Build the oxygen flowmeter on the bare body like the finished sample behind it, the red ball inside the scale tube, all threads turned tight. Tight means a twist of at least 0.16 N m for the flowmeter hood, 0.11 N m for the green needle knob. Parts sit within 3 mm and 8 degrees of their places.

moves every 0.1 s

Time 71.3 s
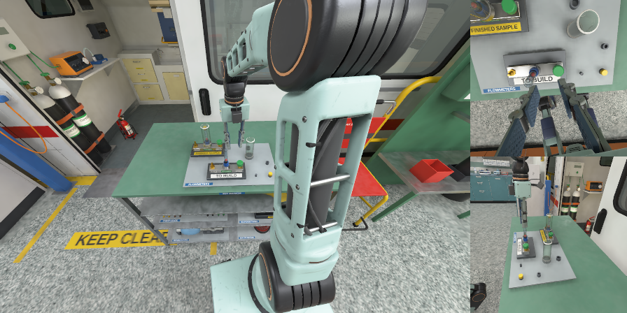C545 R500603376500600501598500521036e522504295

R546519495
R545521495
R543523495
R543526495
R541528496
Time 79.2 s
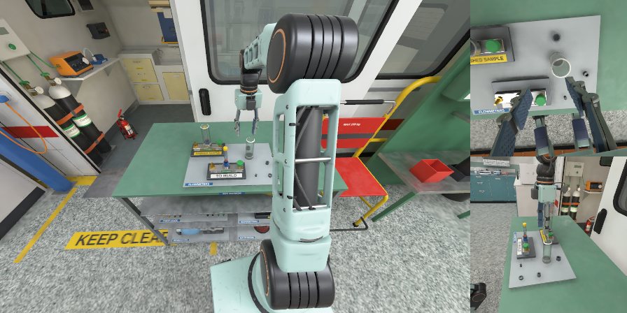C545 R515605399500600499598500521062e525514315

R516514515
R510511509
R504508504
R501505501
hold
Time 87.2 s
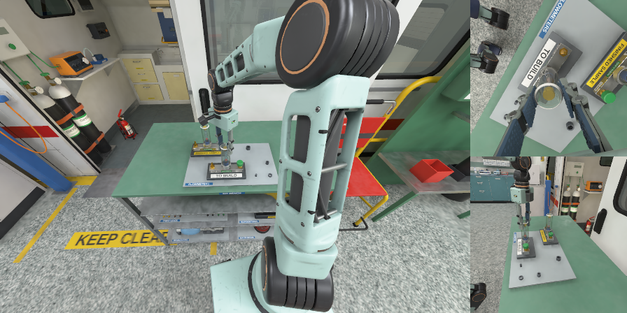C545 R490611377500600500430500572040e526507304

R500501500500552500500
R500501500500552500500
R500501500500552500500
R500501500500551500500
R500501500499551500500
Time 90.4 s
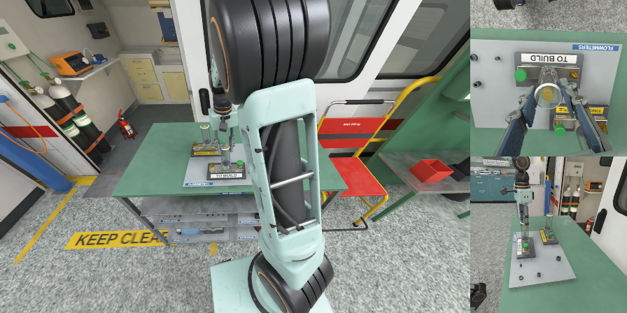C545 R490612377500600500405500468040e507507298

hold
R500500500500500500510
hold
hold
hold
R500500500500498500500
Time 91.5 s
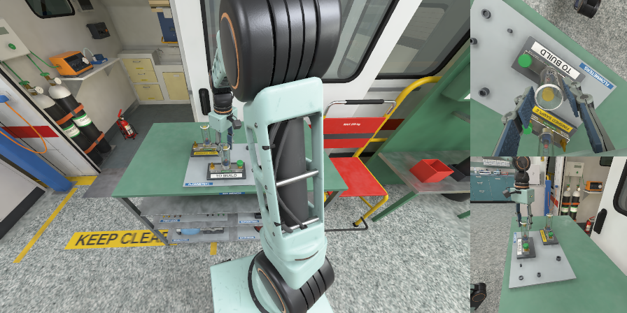C545 R490612376500600500446500416051e509507298

R500500500500448500500
R500500500500448500500
R500500500500448500500
R500501500500449500500
R500500500500448500500
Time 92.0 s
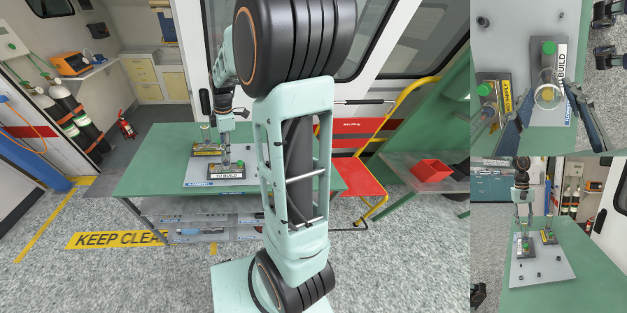C545 R490612376500600500540500408051e513506299

R500500500500449500500
R500500500500449500500
R500500500500448500500
R500500500499448500500
R500500500499448500500
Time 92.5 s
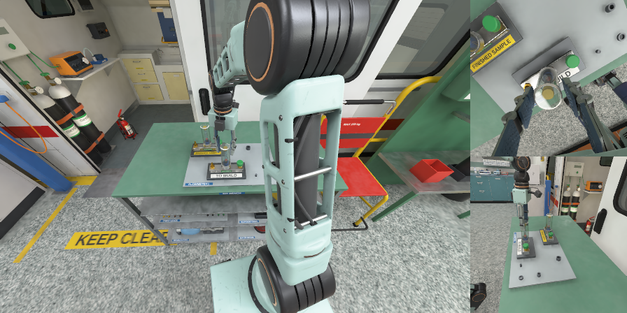C545 R490612376500600500598500481051e516506301

R500500501500449500500
R500500500500449500500
R500500500500448500500
R500500500500448500500
R500500500500448501500
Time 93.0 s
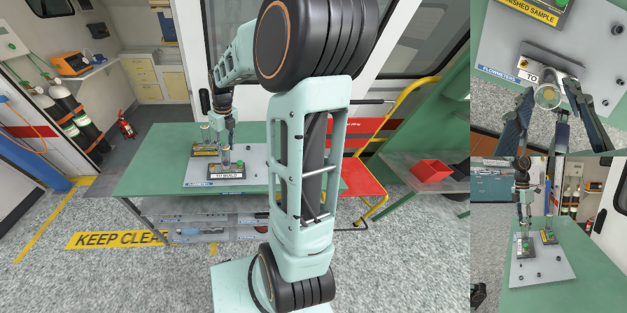C545 R490612377500600500577500563051e519507302

R500500500500448500500
R500500500500448500500
R500500500500448500500
R500500500500448500500
R500500500500448500500
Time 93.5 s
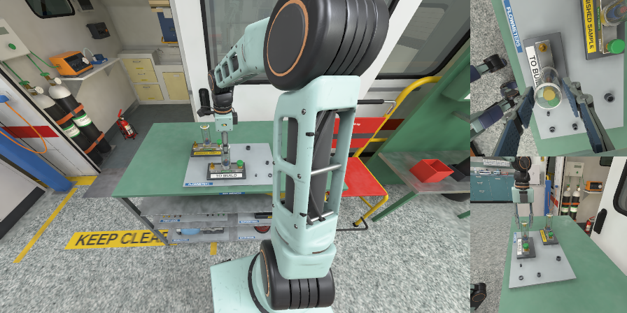C545 R490612377500600500481500598051e523507303

R500500500500448500500
R500500500500448501500
R500500500500448501500
R500500500500448500500
R500500500500448500500
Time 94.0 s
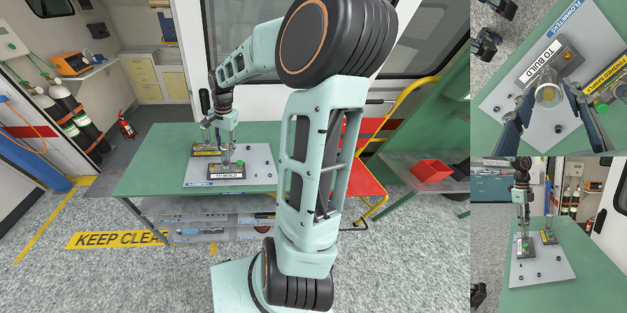C545 R490612377500600500408500539051e527508305

R500500500500448500500
R500500500500449500500
R500500500500465500500
R500500500500486501500
hold
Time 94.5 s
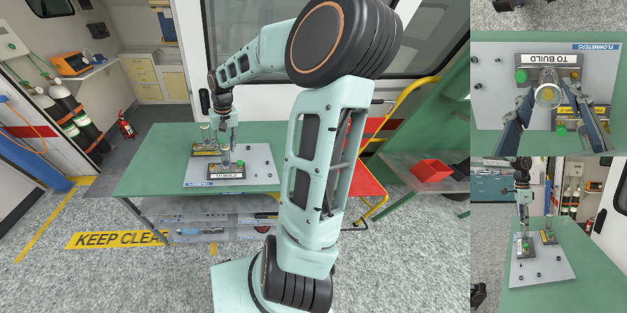C545 R490612377500600500405500470051e530509306

hold
R500500500500501500485
hold
hold
hold
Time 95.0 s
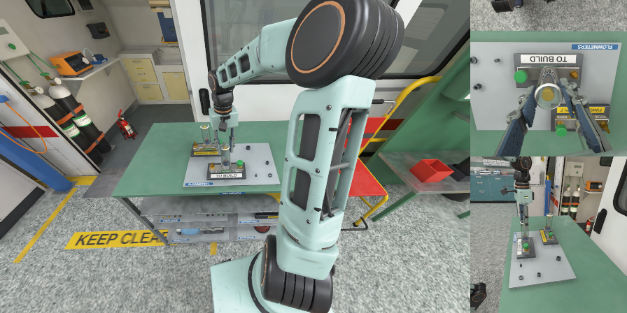C545 R490612376500600500404500471041e530508306

R500500500500501500500
R500500500500517500500
R500501500500538500494
R500501500500550499500
R500501500500552499500
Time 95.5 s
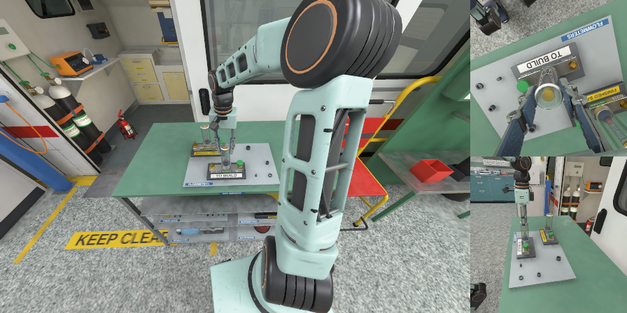C545 R490612377499600500400499508040e528508305

R500501500500552499500
R500501500499552499500
R500501500499553499500
R501501500499551499500
R501501500499552499500
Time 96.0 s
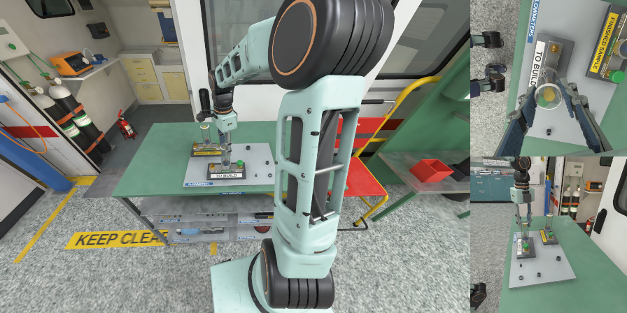C545 R490612377499600500460499591040e524507303

R501501500499552499500
R501501500499551499500
R501501500499552500500
R501501500499553500500
R501501500499552500500
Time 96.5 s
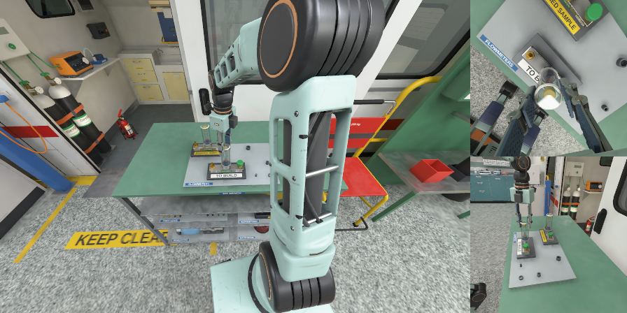C545 R490612377500600501544499590040e520507302

R501501500499552500500
R501501500499552500500
R501501500499552500500
R501501499499552500500
R501501499499551500500
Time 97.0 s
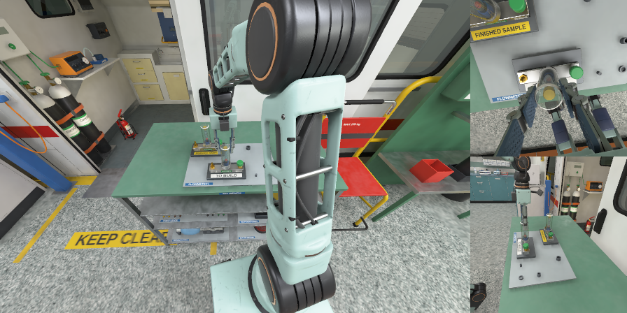C545 R490612377500600500600500503040e516506301

R501501499500551500500
R500501499500553500500
R500501499500552500500
R500501499500552500500
R500501500500552500500
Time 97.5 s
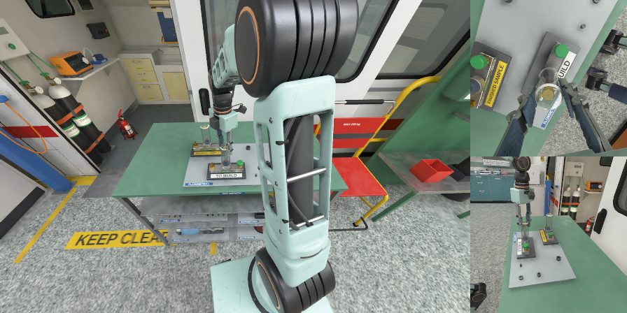C545 R490612377500600500559500419040e513507300

R500501500500552500500
R500501500500552500500
R500501500500552500500
R500501500500552500500
R500501500500553500500
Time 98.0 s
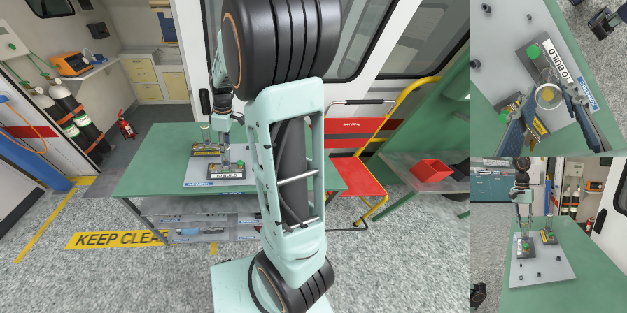C545 R490612377500600500466500406040e509507299

R500501500500551500500
R500501500500552500500
R500501500500551500500e497500499
R500501500500534500500
R501501500500513500500
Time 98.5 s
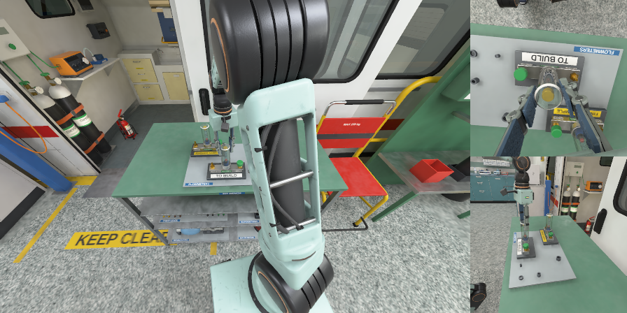C545 R490612376500600500406500466040e506507298

hold
hold
R500501500500500500510
hold
hold
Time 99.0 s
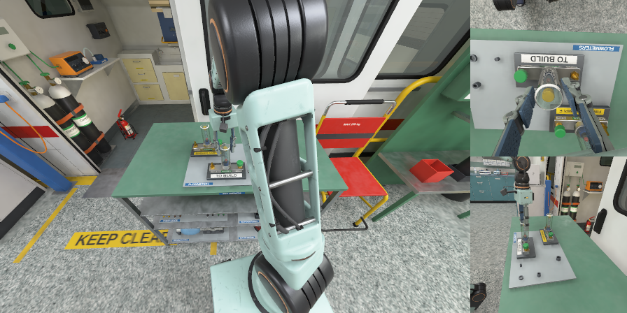C545 R490612376500600500405500468051e506507298

hold
R500499500500491500500
R500499500500470500500
R500500500500452500500
R500500500500445500500
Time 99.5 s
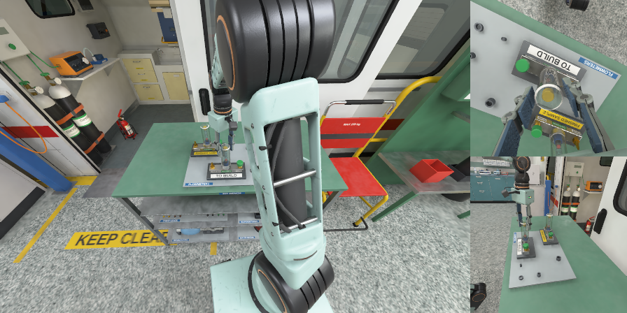C545 R490612376500600500432500426051e508507298

R500500500500444500500
R500500501500444500500
R500500500500445501500
R500500500500445501500
R500500500500446500500
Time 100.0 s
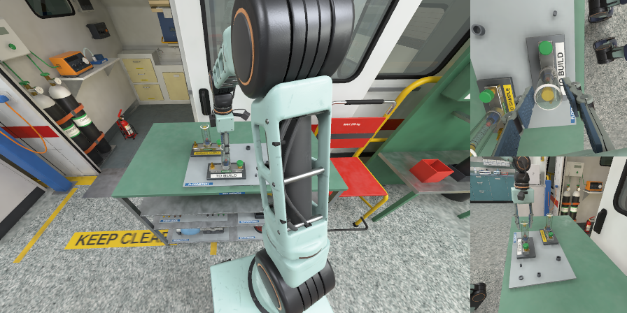C545 R490612376500600500530500405051e512507299

R500500500500445500500
R500500500500445500500
R500500500500445500500
R500500500500445500500
R500500500500444500500
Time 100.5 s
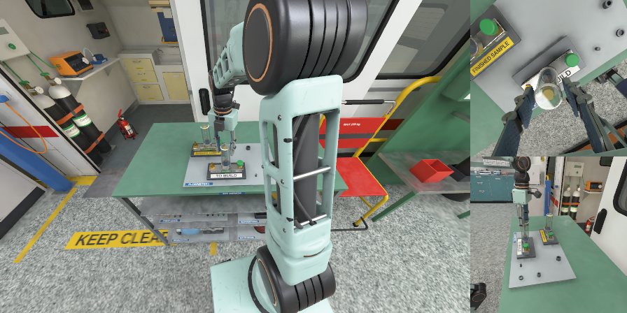C545 R490612376500600500597500477051e515507300

R500500500500444500500
R500500500500445500500
R500501500500444500500
R500501500500445500500
R500500500499445500500
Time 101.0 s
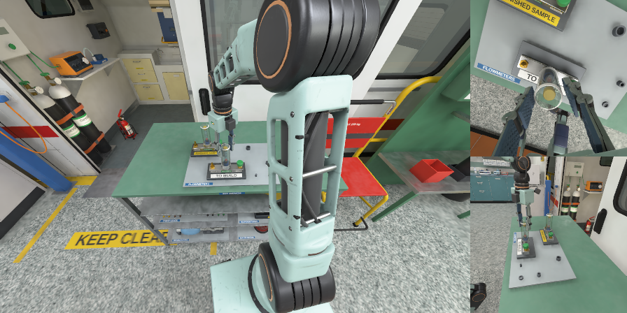C545 R490612376500600500569500573051e519507302

R500499500499444500500
R500500500500445500500
R500500500500446501500
R500500500500445501500
R500500500500445500500
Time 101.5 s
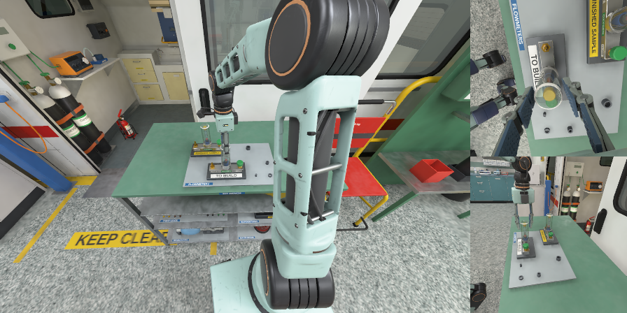C545 R490612376500600500472500596051e523507303

R500500500501445500500
R500500500500445500500
R500500500500446500500
R500500500500445500500
R500500500500444500500
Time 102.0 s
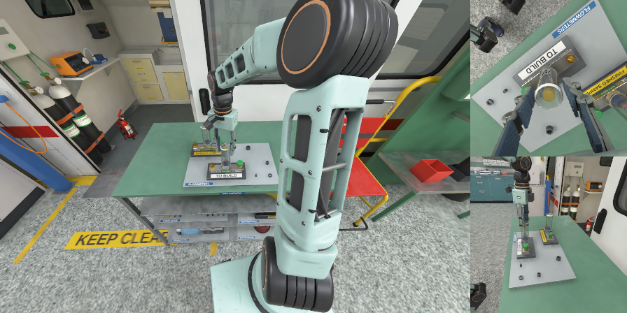C545 R490612376500600500406500535051e527508305

R500500500500445501500
R500500500500453501500
R500500500500475500500
R500500500500493500500
hold
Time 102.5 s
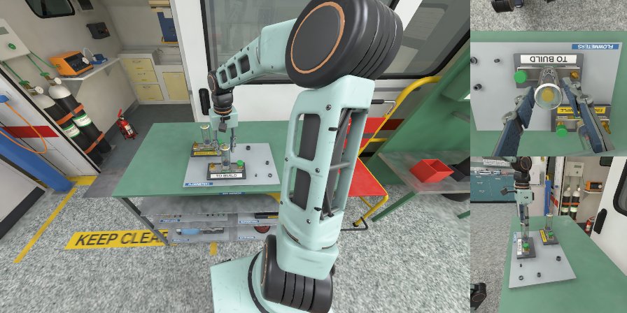C545 R490612376500600500404500471051e531509306

R500500500
R500500500500500500485
hold
R500500500
hold
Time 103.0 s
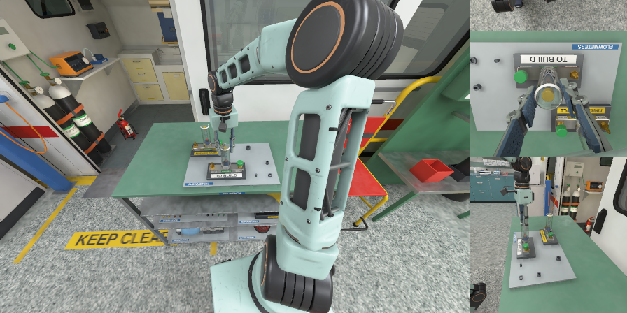C545 R490612376500600500404500471041e530509306

hold
hold
R500500500500509500494
R500500500500529500500
R500500500500545500500
R500501500500551500500
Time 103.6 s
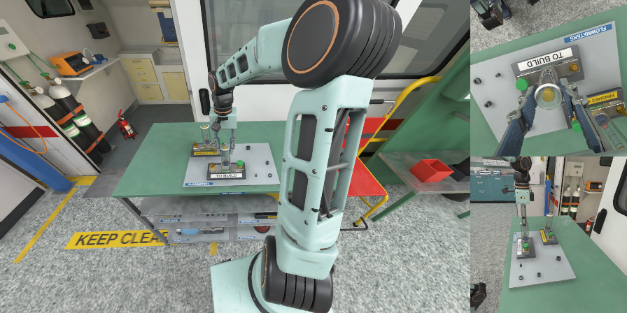C545 R490612376500600500400500509041e528508305

R500501500500551499500
R500501500500553499500
R500501500500552500500
R501501500499551500500
R501501500499552500500
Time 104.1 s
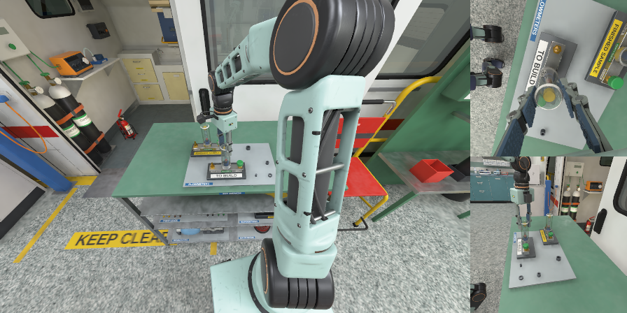C545 R490612377499600500451499587041e524507303

R501501500499552499500
R501501500499551499500
R501501500499551500500
R501501500499553500500
R501501500499552500500
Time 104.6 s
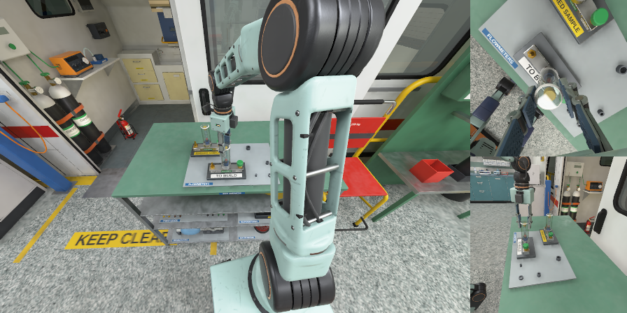C545 R490612377500600501545500589041e520507302

R501501500499552500500
R501501499499553500500
R501501499499552500500
R501501499499551500500
R501501499499552500500
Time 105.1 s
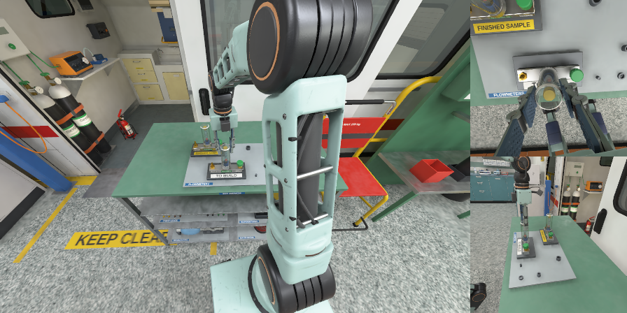C545 R490612377500600501599500512041e516507301

R501501499499551500500
R501501499500552500500
R500501499500552500500
R500501499500552500500
R500501499500551500500
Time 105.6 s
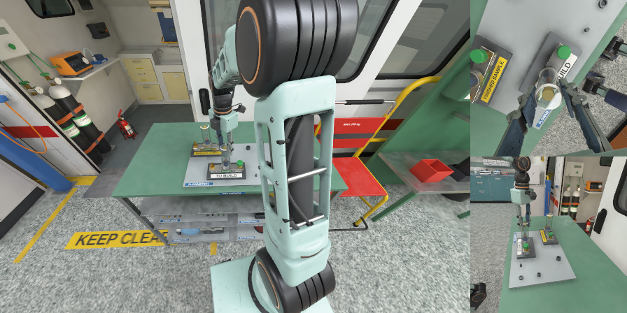C545 R490612377500600500566500425041e513507300

R500501499500552500500
R500501500500551500500
R500501500500552500500
R500501500500552500500
R500501500500552500500
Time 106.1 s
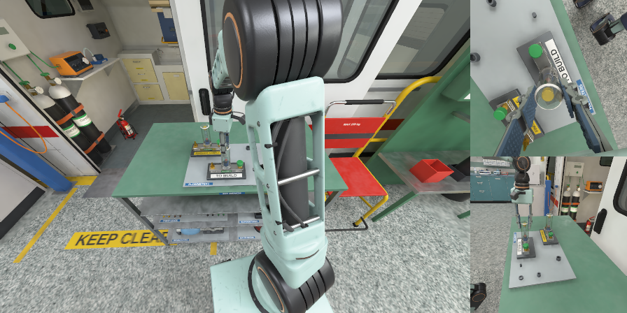C545 R490613377500600500475500403041e509507299

R500500500500552500500
R500500500500550500500
R500500500500543500500
R501500500500533500500
R501500500500525500500
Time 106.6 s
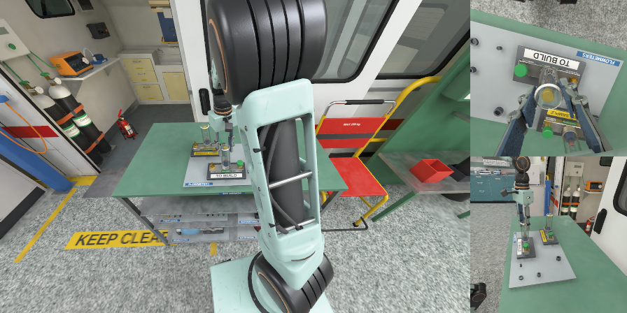C545 R490613376500600500414500449041e506507298

R501500500500516500500
R501500500500508500500
hold
hold
R501500500500501500523
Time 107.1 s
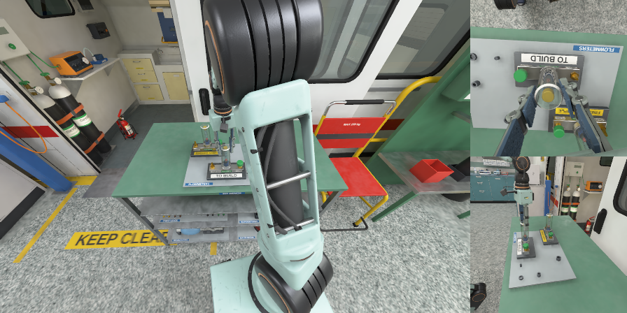C545 R490613376500600500406500467041e505507298

hold
hold
hold
hold
hold
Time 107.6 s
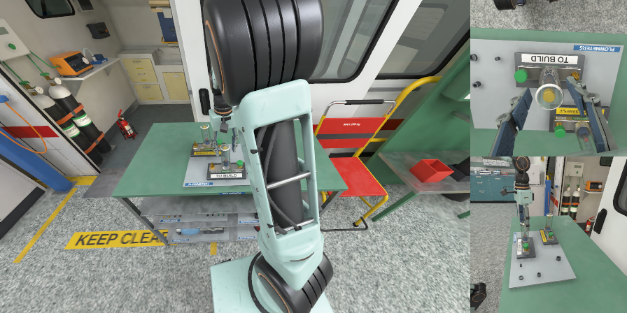C545 R490613376500600500405500467064e505507298

R499495500500498500500
R499483501500492500500
R500469500500487500500
R500457500500486500500
R501456496500486500500
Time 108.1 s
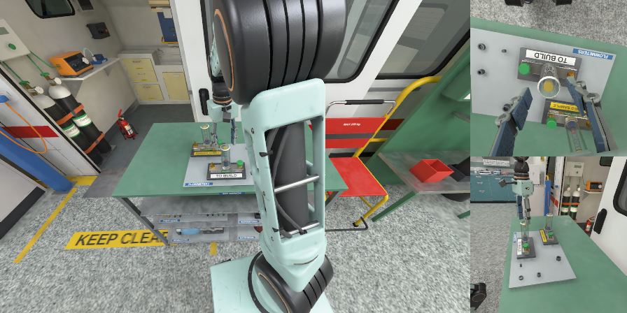C545 R490600376500600500412500453064e508505294

R502463490500486500500
R503474485500486500500
R503486484499485500500
R503494487499487500500
R502498493
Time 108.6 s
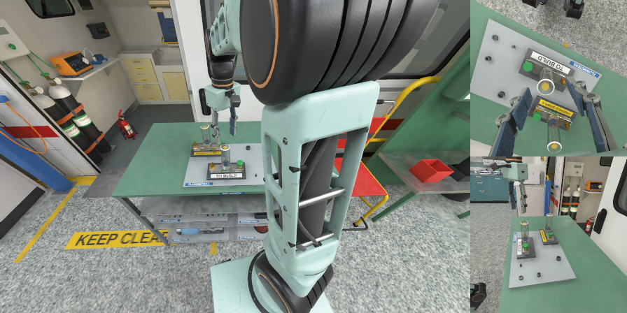C545 R491588370500600500426500433064e514502286

hold
hold
hold
hold
hold
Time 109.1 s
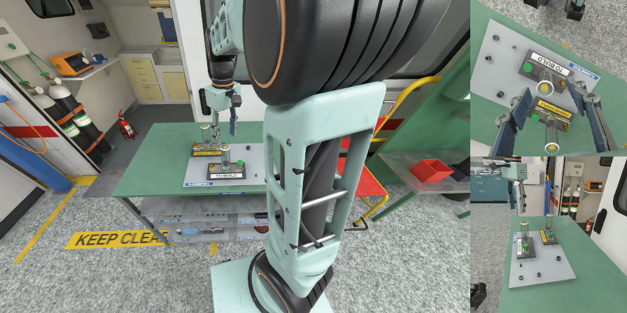C545 R492588369500600500428500431064e514502286

hold
hold
hold
hold
hold
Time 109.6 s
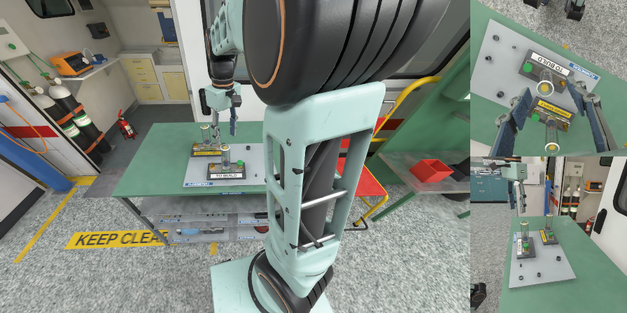C545 R492588369500600500428500431064e514502286

done
